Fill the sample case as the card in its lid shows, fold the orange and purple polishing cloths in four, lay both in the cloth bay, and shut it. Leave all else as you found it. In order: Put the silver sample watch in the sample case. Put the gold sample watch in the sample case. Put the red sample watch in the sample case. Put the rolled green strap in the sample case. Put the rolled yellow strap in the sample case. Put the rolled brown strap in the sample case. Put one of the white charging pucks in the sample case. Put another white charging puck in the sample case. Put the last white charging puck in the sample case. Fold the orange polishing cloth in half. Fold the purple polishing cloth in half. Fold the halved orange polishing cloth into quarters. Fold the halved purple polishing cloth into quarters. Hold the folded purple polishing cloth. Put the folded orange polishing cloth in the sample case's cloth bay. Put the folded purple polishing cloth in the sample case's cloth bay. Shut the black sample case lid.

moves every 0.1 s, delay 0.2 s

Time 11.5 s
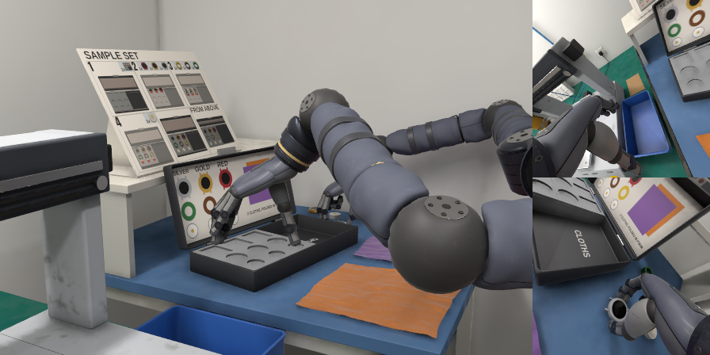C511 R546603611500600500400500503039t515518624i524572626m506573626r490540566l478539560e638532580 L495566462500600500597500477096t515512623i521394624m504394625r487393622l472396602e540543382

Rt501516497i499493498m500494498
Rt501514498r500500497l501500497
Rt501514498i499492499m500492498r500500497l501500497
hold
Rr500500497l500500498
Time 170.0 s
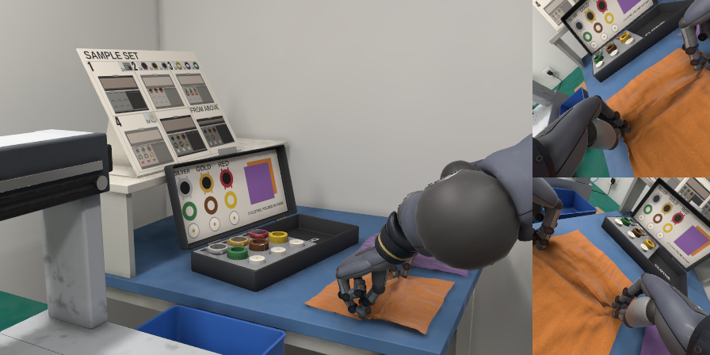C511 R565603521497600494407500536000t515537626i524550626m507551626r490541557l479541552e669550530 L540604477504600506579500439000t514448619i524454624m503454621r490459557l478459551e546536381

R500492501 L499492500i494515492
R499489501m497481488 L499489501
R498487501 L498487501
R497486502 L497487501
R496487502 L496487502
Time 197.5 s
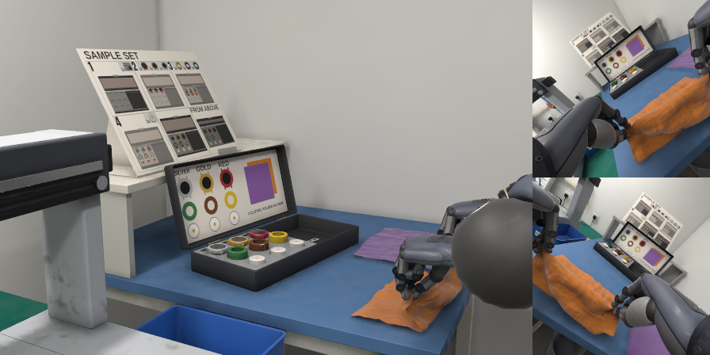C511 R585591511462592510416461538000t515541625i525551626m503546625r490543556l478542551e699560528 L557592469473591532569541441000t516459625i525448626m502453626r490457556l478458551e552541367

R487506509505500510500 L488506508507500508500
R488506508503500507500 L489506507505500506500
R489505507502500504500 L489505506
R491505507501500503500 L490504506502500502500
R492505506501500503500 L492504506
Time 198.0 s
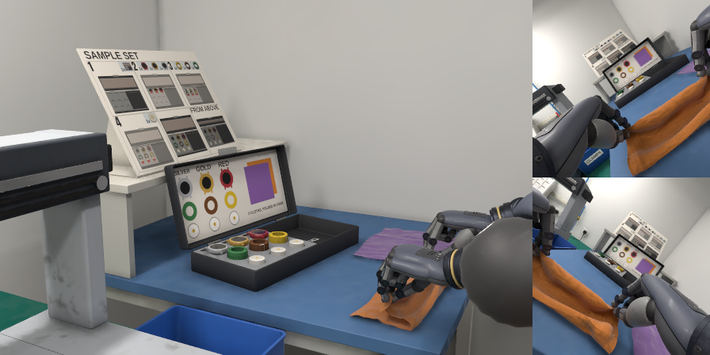C511 R578594516448584516424445535000t515541625i525551626m503546625r490543556l478542551e699564523 L550595473463583541563555446000t516459625i525448626m502453626r490457556l478458551e553545368

L496502503
R499500501
hold
hold
hold
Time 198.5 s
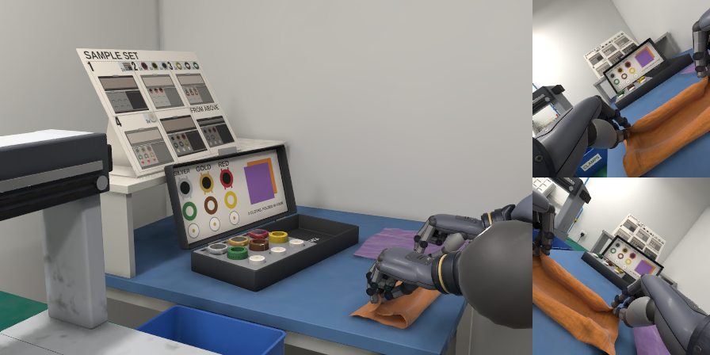C511 R575596517445582517425443534000t515541625i525551626m503546625r490543556l478542551e698565522 L547596475462582543562557447000t516459625i525448626m502453626r490457556l478458551e554545369

R499503500498500496500 L499504500498500498500e497497504
R498507501497500492500 L499507501495500494500
R498508502496500490500e486487514 L498508501492500491500
R499507501495500488500 L498507501491500490500
R499505501494500486500 L499506501490500489500
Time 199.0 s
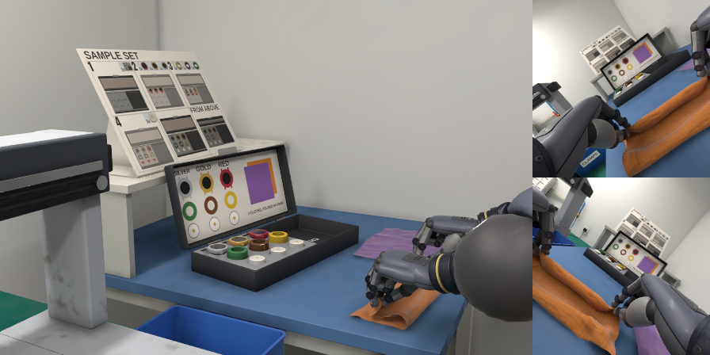C511 R575598518453587514421451536000t515541625i525551626m503546625r490543556l478542551e695563525 L547599475468587537566549443000t516459625i525448626m502453626r490457556l478458551e552543371

R499505500493500485500 L499504501490500488500
R498504501493500485500 L499504501490500488500
R498504501493500485500 L498504501490500488500
R498503501494500486500 L499504501490500488500
R499504500494500487500 L499503501490500489500
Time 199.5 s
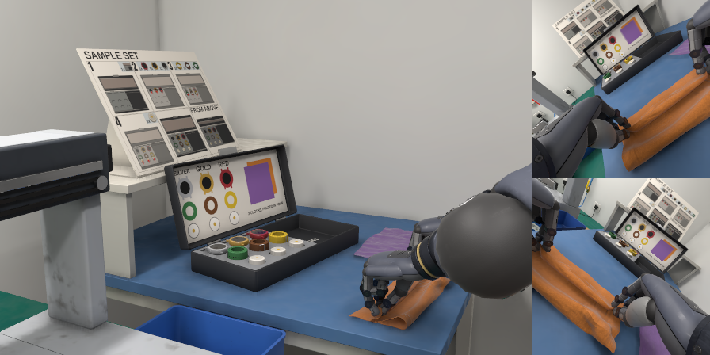C511 R575601518477597503411478541000t515541624i525551626m503546625r490543556l478542551e685555531 L547602475487597520574523437000t516459625i525448626m502453626r490457556l478458551e549539374

R499503500495500488500 L499503501492500490500
R499502500496500490500 L500502501493500492500
L500502500496500495500e496494506
R500501501499500498500
hold
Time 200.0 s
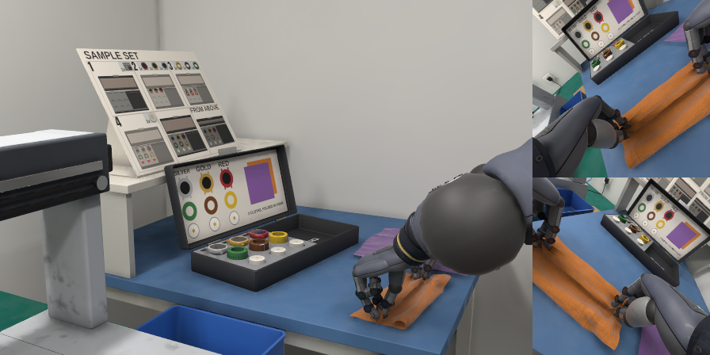C511 R575603517495600495409498542000t515541624i526551626m503546625r490543556l478542551e677550533 L547603475503600507576502435000t516459625i525448626m502453626r490457556l478458551e546536379

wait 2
Rt501519493i496490496 L500503500
R499501501t501509496i497497499m503501498r500499502l500499501 Lt500490496i498503498m504500498r499501502l500501501
R498501501t500492500i499511501m503514501r500499504l500499503 L499502500t499508499i500488501m503487500r500501503l500501503
R498501502t499479500i499520499m502524500r500497507l501497506 L498502501t498521500i499482500m503477500r500502508l501503506
R498500502t498476501i500520499m502525501r500498507l501498507 Lt497524500i500481499m501481499r500501505l501502507
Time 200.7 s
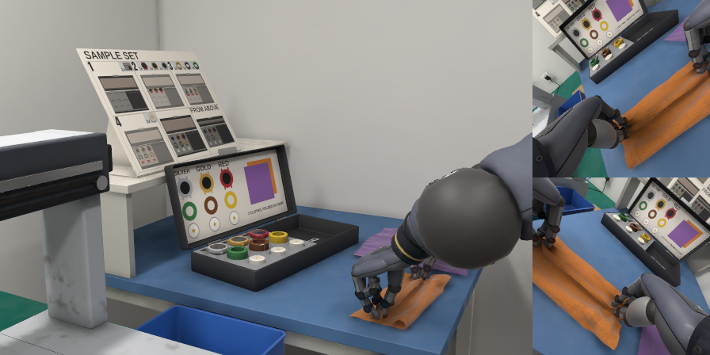C511 R575603518496600494409499542000t516542624i525554627m504549625r490542557l478541552e677550533 L547603475503600507576502435000t517458624i525446626m504451625r490458557l478459552e546535379

R498500501t499485500i499513499m501518500r500499505 L499500501t499515500i499488499m501485500
R498499500m501507500 L499500501r500500502
R499499500t500499500m500501500r500500502 L498500501i500499500
R498500501m500498500r500500501 Lm500499500r500500502
R498500502 L499500501
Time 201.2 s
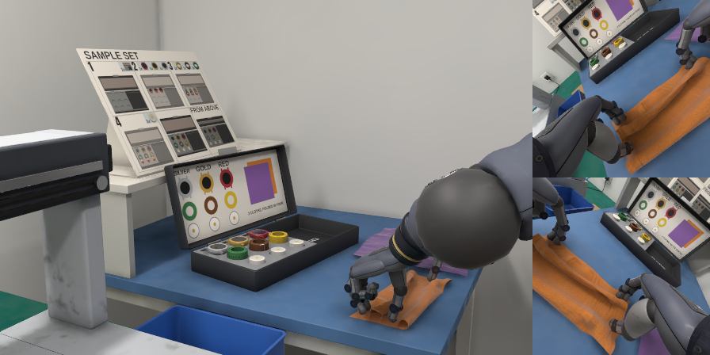C511 R574603518496600494409499542040t515519624i523574625m506576625r490540565l479539559e676550533 L546603476503600507576502435040t515481624i524426626m506426625r490459564l479461559e546535379

L499500502r500501501
R499499501 L498500502t501499500r500501501
R498500501 L498500501
hold
L499500500t500499500
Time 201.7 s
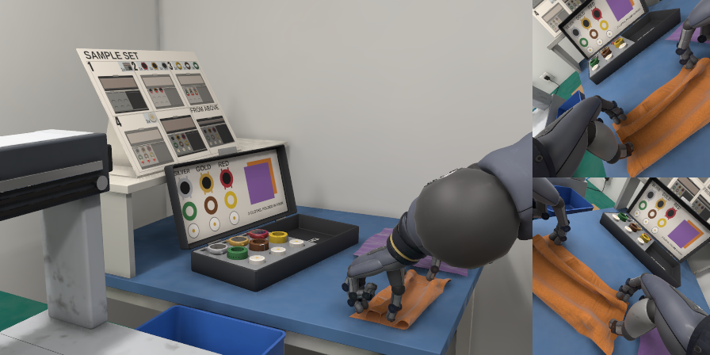C511 R573603519496600494409499542040t515519625i523574625m506574625r490540566l479539559e676550533 L545603477503600507576502435041t515481624i524426626m506426625r490460566l479461559e546535380

hold
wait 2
R500501500500500501500 L500501500
Rt500498500i500502500m500502500 Lt500502500i500498500m500498500
R501501500 L501501499500500501500
R502501499t500496500i500503500m500504500 L502501499t500504500i500497500m500497500
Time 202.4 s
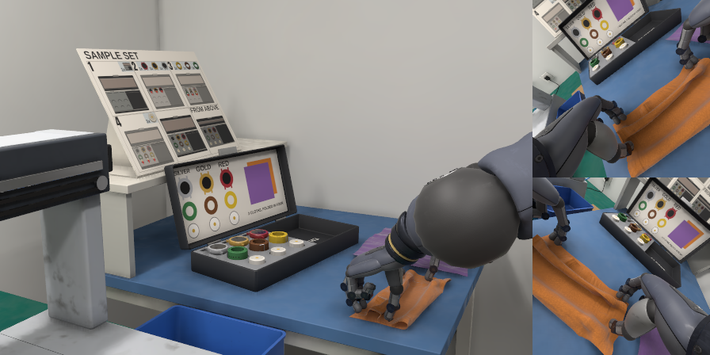C511 R573603519495600494409498542040t515519625i523574625m506574625r490540566l479539559e676550532 L545603477503600507576502435040t515481624i524426626m506426625r490460566l479461559e546535380

L503501499t499504500
R502500499t500495500i500503500m500503500 L503501498t499507500i500497500m500497500
R502500498t500495500i500503500m500502500e501498502 Lt500507500
R502500498t500494500i500503500m500503500 L502501498t500508500i500497500m500497500
R502500499t500494500i500503500 Lt500508500i500497500m500497500
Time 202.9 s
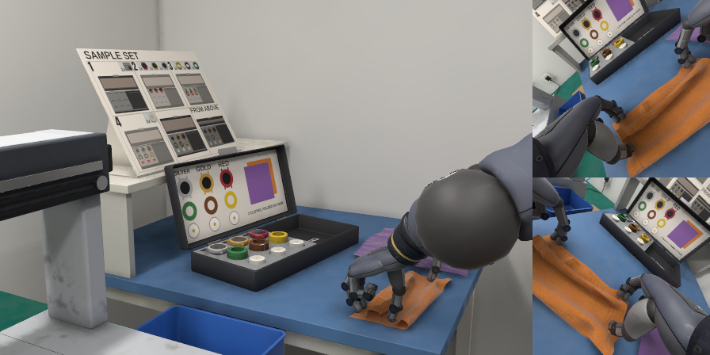C511 R574603519495600494409498542048t515515624i523578625m506579625r490540566l479539559e677550533 L545603476502600507576503435048t515484624i524422626m506421625r490460566l479461559e546536380

R502500499t500494500i500504500m500504500 L502501499t500508500i500497500m500497500
R502500499t500497500 L503501498t500507500i500497500m500497500
R502500499t500498500i500504500m500504500 Lt500508500i500496500m500496500
R502500499 L502501498
R502500498t500498500i500503500m500504500 L502501498t500506500i500496500m500496500
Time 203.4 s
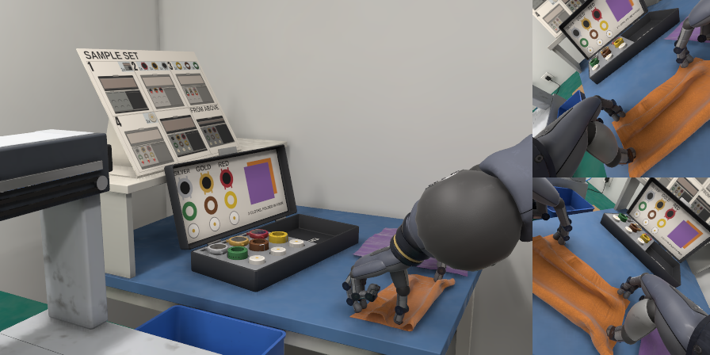C511 R575603518495600494409498542060t515508624i523584625m507584625r490540566l479539559e677550533 L546603475502600507576503435061t515492624i524417626m507417625r490460566l479461559e546536379

R502500498i500502500 L502501498
R502500499 L502501499
Lt501501500
Lt500495500i499501500m500503500
Lt501487501i499505500m500506500r500500498l500499498
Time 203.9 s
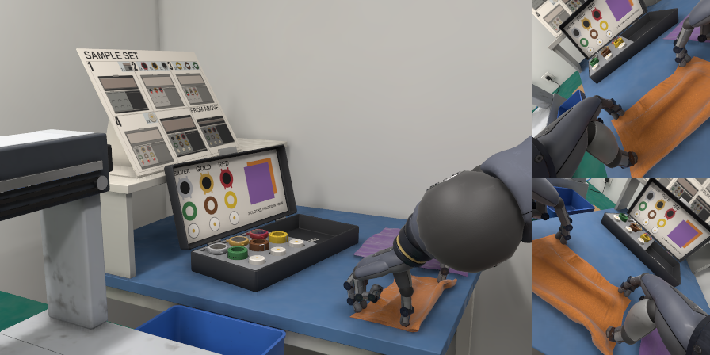C511 R576603517495600494409498542066t515507624i524587625m507588625r490540566l479539559e678550533 L547603475502600507576503435071t515498624i524413626m507413625r490460566l479461559e546536379

Lt501480500i499508500m500509499r500500497l501500497
Lt501484499r500500497l501500497
R500501500 L499501500i500505500m500505500r500500497l501499497
Li500505499m500505500r500500497l501500498
Lt500499500r500500497l500500498
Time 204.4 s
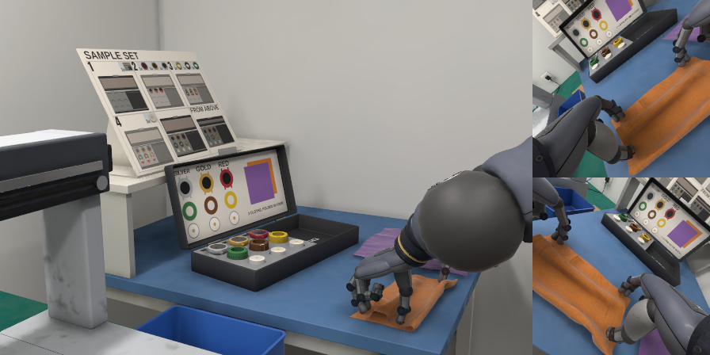C511 R576603517495600494409498542066t515506624i524587625m507588625r490540566l479539559e678550533 L548603475503600507576502435046t516482624i523420626m507422624r490460563l479461556e546536379

Lm500503500r500499498l500499498
R500500500 Li501502500l500499500
Lt499501501i501500501m500500501r499499500
L500500501500500499500t499506501i500495501m500494501r500500502l500500502
Rt501500500 Lt499513501i500489501m500487501r500500504
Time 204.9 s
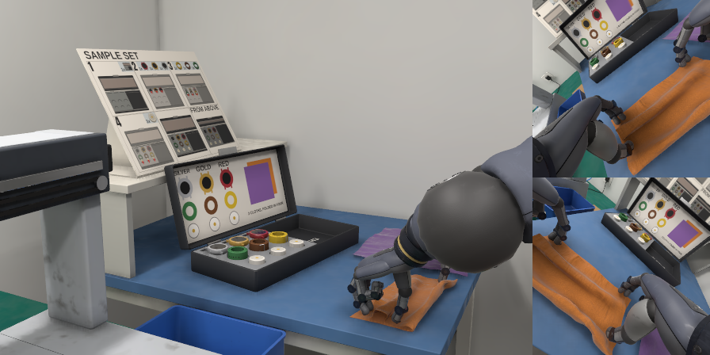C511 R576604517495600494409498542066t515506624i524587625m507588625r490540566l479539559e678550533 L547603475502600507576503435040t516480624i524425625m507426625r490459560l479460554e546536379

L499500500t500515500i500487500m500486500r500501504l500500502
Lt500513499m500488499r500500505
Rt500499500 L500500500t500509499m500492499r500500502l500500502
Lm500498500r500500502
Lt500500501m500501500l500500502
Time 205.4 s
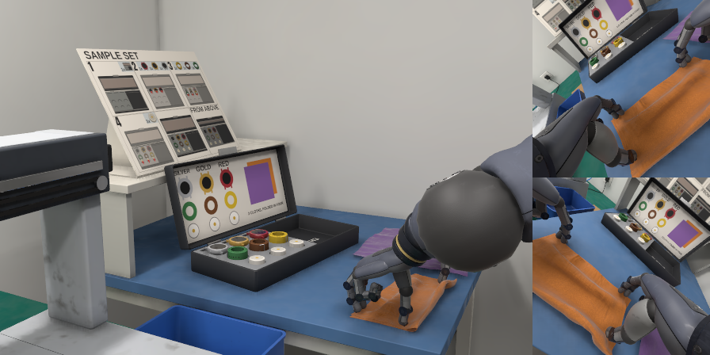C511 R576604517495600494409498542066t515506624i524587625m507588625r490540566l479539559e678550533 L547603475503600507576502435072t515497624i524411626m507409625r490460565l478460557e546536379

Lt500498500
Li500499500l501501502
Lt500493500i500502500m500503500r500500499l501501500
Lt501487500i499506500m500506500r500500497l500500498
Lm500506500l500500497
Lt500493500i500505500m500505500r500500497
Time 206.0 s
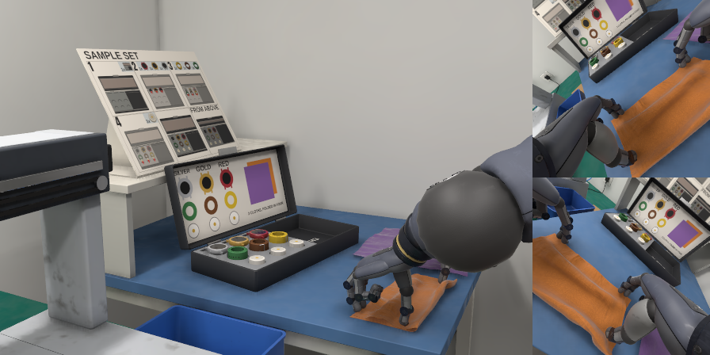C511 R576604517495600494409498542067t515506624i524587625m507588625r490540566l479539559e678550533 L547603475503600507576502435063t515491624i524413626m507413625r490460565l479460558e546536379

Rt499500500 Li500504500m500504500r500500497l501500498
Lm500504500r500500497l500499498
Li500503500r500499498
Lt500501500i500501500m500501500
Lt500507500i501495500m500494500r500500502l500501501
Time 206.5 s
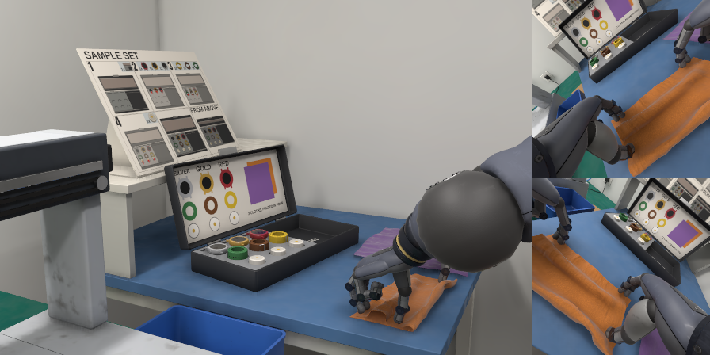C511 R576604517495600494409498542067t515506624i524587625m507588625r490540566l479539559e678550533 L547603475503600507576502435050t515484624i523420626m507420625r490460561l479459555e546536379

Lt500515500i501486500m500487500r499499503l501502503
Rt500501500 Lt500518500i500484500m500484500r499500504l500501504
Lt500515499r500500502l500500504
Lt500507499r500500502l500500502
Lt500502500r500500502
hold
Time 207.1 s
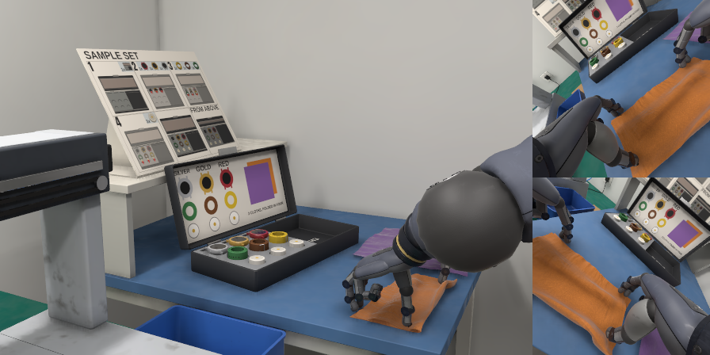C511 R576604517495600494409498542066t515506624i524587625m507588625r490540566l479539559e678550533 L547603475503600507576502435086t515504624i524403626m507403625r490459565l478461559e546536379

Lt500499500
Rt501500500 Lt500499500
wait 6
Rt499500500
hold
hold
R500493500 L500493500t500499500i500501499m500501500
R500485500m500499500 L500486500t500497500i500502499m500503500
R500479500 L500480500t500495501i500501500r500500499
R501478501500499500500 L500479501500499500500t500497500i500504500m500503500r500501500
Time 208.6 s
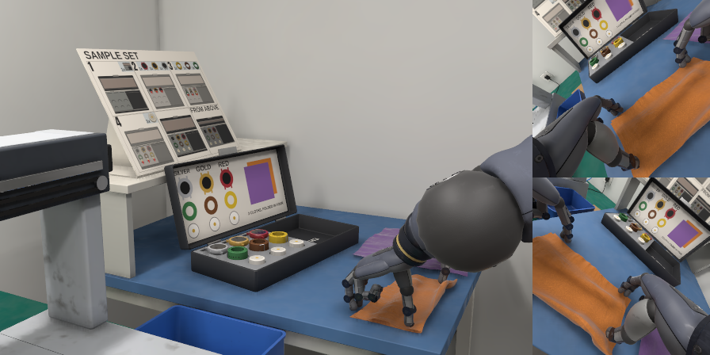C511 R576602517495600494409498542066t515506624i524587625m507588625r490540566l479539559e678549534 L547601475503600507576502435085t515503624i523404625m507403625r490459566l478461560e546535378

R501478506500497500500t501506500i500497500m500498500 L501479505500498500500t500496500i500506500m500505500
R501480510500497500500t500503500m500497500 L502480509499497500500m500505500
R501483514500497499500t500505500 L503483513499497500500t500496500i500506500m500505500e496495516
R502487514500497499500t500499500 L503487514500497500500t500496500m500505500r500499500
R501492509t500499500 L502493508t500496500
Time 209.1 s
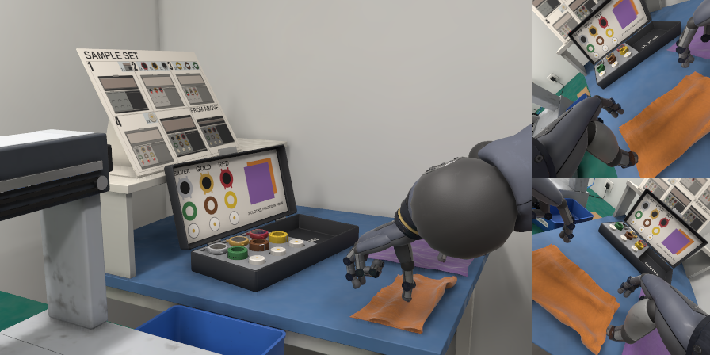C511 R576591520495600494408498539060t515510624i523585625m507585625r490540566l479539559e679544538 L548591477503600506578502438072t515497625i523410625m506410625r490460566l478461560e544532382

Lt500499500i500502500m500501500
L500499500t500493500i500505500m500503500r500500498l500500499
Lt500498500i500502500m500501500r500500499l501500500
Lt500492500i500503500m500505500r500500499l501500499
Lt499502500i500497500m500499500r500500501l500500501
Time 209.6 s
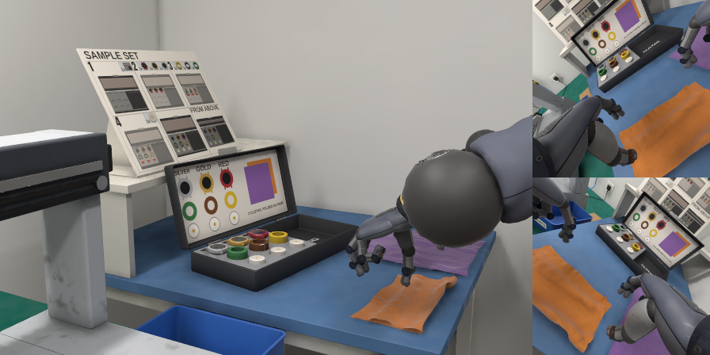C511 R577588523496600494407498537060t515509624i523584625m506584625r490540566l479539559e679543539 L548588480503600507579502439060t516491625i523417625m506415625r490460565l478461559e544532384

hold
Lm500498500
R501500502 L501500501t500501500i501500500
R504500512 L505500511
R508500524t500501500m500499500e512492508 L509500522i500501500
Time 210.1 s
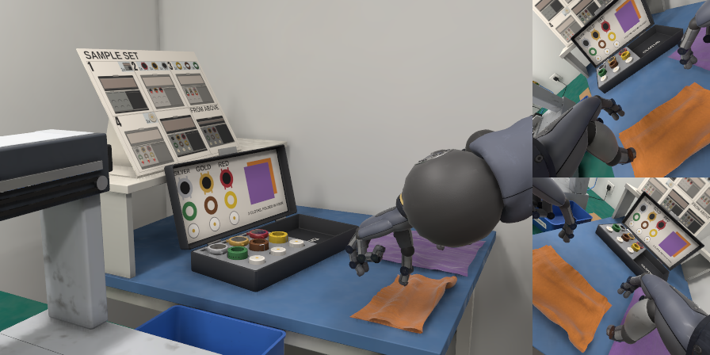C511 R577588523496600494407498537060t515509624i523584625m507584625r490540566l479539559e679543539 L548588480503600507579502439062t515492625i523414625m506415625r490460566l478461560e544532385

R511500533e516490510 L513500532m500501500
R513500538e518491509 L515500537m500500501
R514500540i500499500e518491508 L516500539t500495500i500503500m500502500r500500499l501500499
R515500542e518490508 L517499541t500498500i500502500r500501500l501500500
R516500544i500499500e517489508 L518500543t500496499i500503500m500503499r500500499l500500499
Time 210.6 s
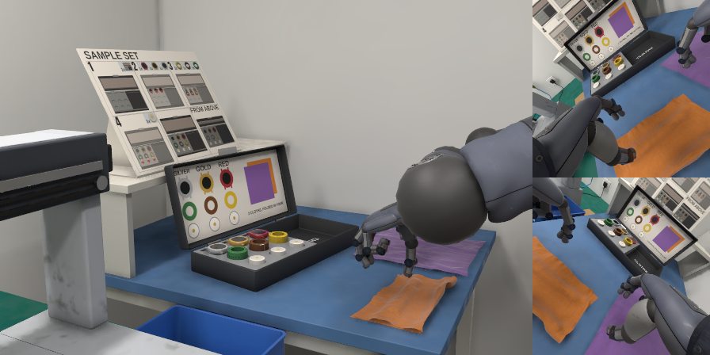C511 R582588538496600494407498537059t515510624i523584625m506584625r490540566l479539559e687538543 L554588495503600506579502439061t515491625i524415625m506415626r490460566l478461560e546536402

R516499546t500501500 L519500544t500500499i500501500m500501500r500500501l500500501
R517499547t500505500i500498500m500497500r500500499 L519500544t500501500l500500501
R517500546t500501500i501500500m500499500r500500501 L519499544i500499500l501500500e520500543
R516502544i500499500r500500501 L519501542e521497541
R515504541 L518504540
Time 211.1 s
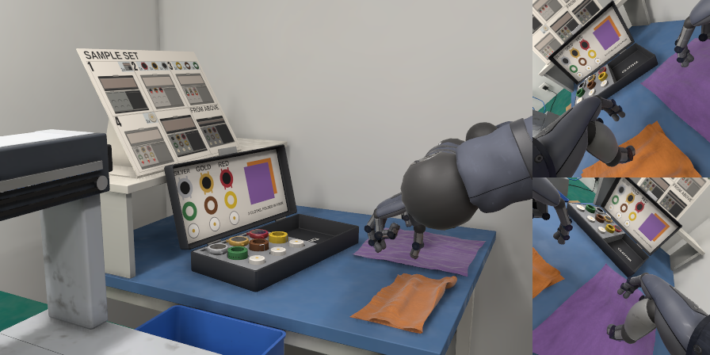C511 R590588562496600494407498537055t515512624i524582625m506582625r490540566l479539559e695533546 L564588518503600506579501439056t515489624i524418625m506417625r490460567l479461560e555538425

R515509538 L517509537
R513512535 L515512534
R512514530 L513513529
R510512525 L511511524
R506507514 L507507514
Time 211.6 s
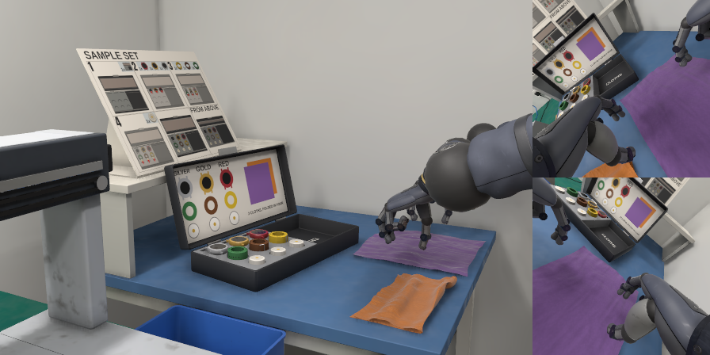C511 R598592582496600494407498537056t515511624i524582625m506582625r490540567l479539559e695533546 L573592538503600506579501439057t515489624i524417625m506417625r490460567l479461560e569538443

R501502504
hold
hold
hold
hold
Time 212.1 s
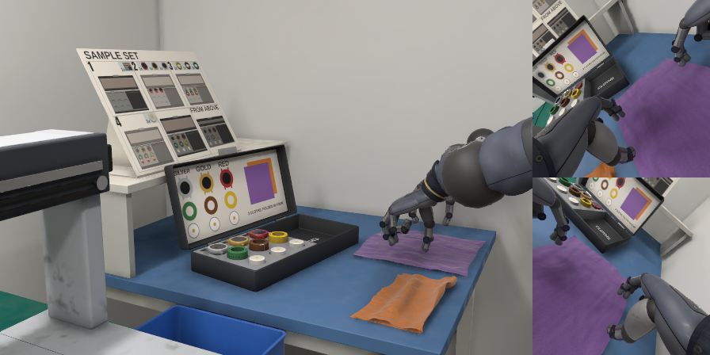C511 R600595588496600494407498537056t515511624i524582625m506582625r490540567l479539559e694534546 L576595543503600507579502439057t515489624i524417625m506417625r490460567l479461560e572538446

R503504501 L500504499
R505508502 L499508497
R504512501 L499511497
R501512500 L500513499
R499512500 L501513500e502501501
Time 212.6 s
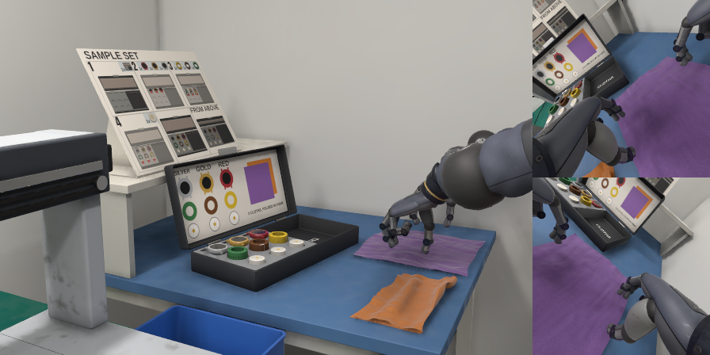C511 R602597588496600494407499537056t515511624i524582625m506583625r490540567l479539559e694535546 L575597542503600507579502439057t515489624i524417625m506417625r490460567l479461560e573540446

R500511500 L500511500e502501501
R500509500 L500507500
R500506499 L500505500
R500503500 L500503500
R500501500 L500502499
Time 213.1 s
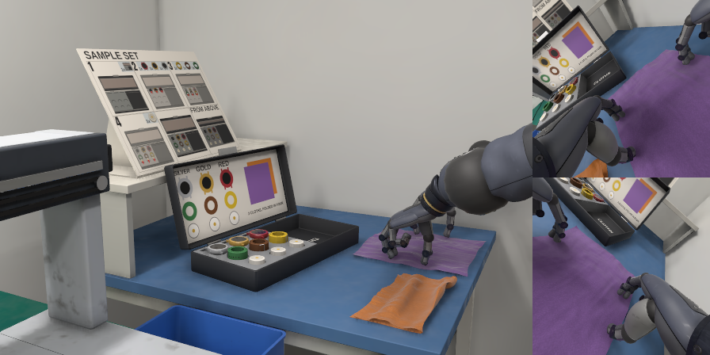C511 R602603588496600494407498537056t515511624i524582625m506583625r490540567l479539559e693537544 L575603542503600507579502439057t515489624i524417625m506417625r490460567l479461560e574541446

hold
L500501500
R500500500t500504500i500496500m500496500 Lt500496500i500504500m500504500
Rt500505500i500495500m500495500 Lt500495500i500505500m500505500
Ri500495500m500495500 Li500505500m500505500
Rt500504500i500495500m500495500 Lt500495500i500505500m500505500
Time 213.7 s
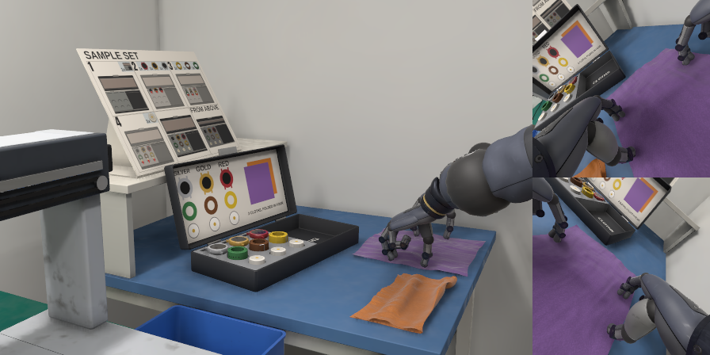C511 R602604588496600494407498537052t515513624i523580625m506580626r490540567l479539559e693537544 L575603542503600507579502439054t515488624i524420625m506419625r490460567l479461560e574541446

Rt500504500i500495500m500495500 Li500505500m500505500
Rt500504500i500495500m500495500 Lt500495500i500505500m500505500
Rt500504500i500495500m500494500 Lt500495500i500505500m500505500
Rt500504500i500495500m500495500 Lt500495500i500504500m500505500
Rt500504500i500495500m500494500 Lt500495500i500504500m500505500
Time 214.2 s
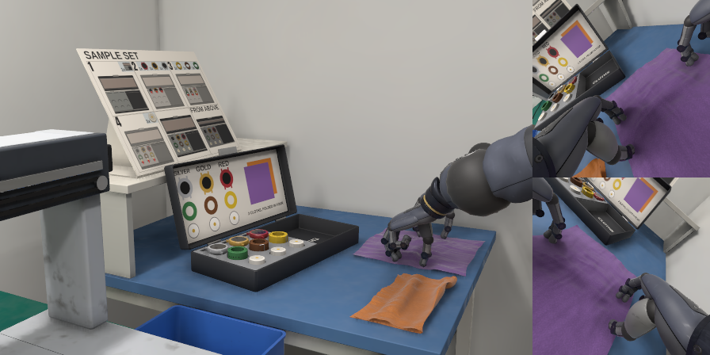C511 R602604588496600494407498537038t515519624i523572625m506572626r490540567l479539559e693537544 L576603542503600507579502439042t515485625i524428625m506427625r490460567l479461560e574541446

Rt500505500i500495500m500494500 Lt500494500i500504500m500505500
Rt500505500i500495500m500494500 Lt500494500i500504500m500505500
Rt500505500i500495500m500494500 Lt500493499i500505500m500505500
Rt500505500i500495500m500494500 Lt500493499i500505500m500505500
Rt500505500i500495500m500494500 Lt500494500i500505500m500505500
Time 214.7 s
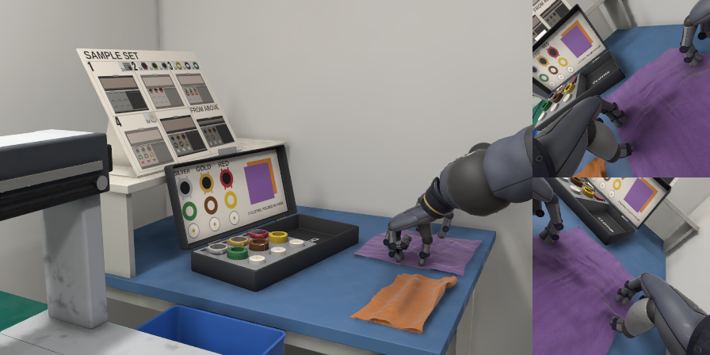C511 R602604588496600494407498537023t515526625i524564626m506563626r490540567l479539559e693537544 L576603542503600507579502439030t515480625i524434625m506436625r490460567l479461560e574541446

Rt500505500i500494500m500494500 Lt500495500i500505500m500505500
Rt500505500i500494500m500494500 Lt500495500i500505500m500505500
Rt499506500i500494500m500494500 Lt500494500i500505500m500505500
Rt499506500i500494500m500493499 Lt500494500i500505500m500505500
Rt500507500i500494499m500493499 Lt500493500i500506500m500506500
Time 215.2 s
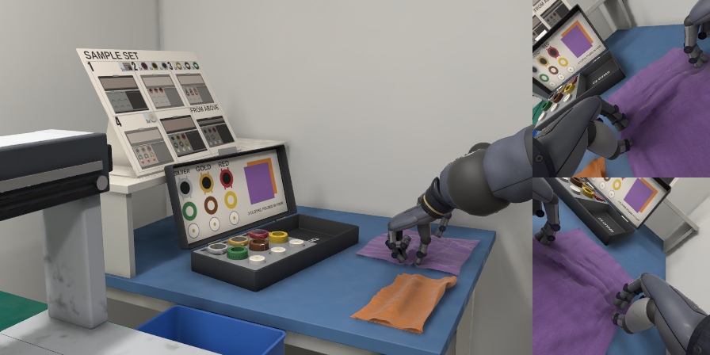C511 R602603588496600494407498537007t516533625i524555626m507555626r490540567l479539559e693537544 L575603542503600507579502439016t515473625i524442626m506443626r490460567l479461560e574541446

Rt500508499i500493498m500493499 Lt500493500i500506500m500506500
Rt500506498i499497499m499497499 L500501500t500493500i500507499m500506500
Rt500513496i498494498m499494497r500500498l500500499 Lt500492499i499507498m500505499
Rt501519494i497491497m498491495r500500497l501500497 Lt500491499
Rt502519493i497490496m499491495r500500497 Lt500494499i499503499
